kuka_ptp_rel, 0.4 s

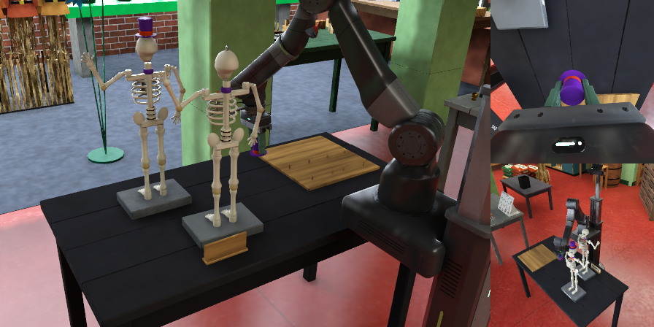R joints -25 48 86 -3 52 119, 536 141 162, -8 -9 -99, 100 -4 -8, 37. Torso joints 524. Base. Camera -625 1006 814, 73 -52 -44, -56 -83 3

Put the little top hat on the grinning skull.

PTP_REL {A1 -4.85, A2 -9.19, A3 -1.46, A4 0.33, A5 8.37, A6 4.13}
GRIP(27.9)
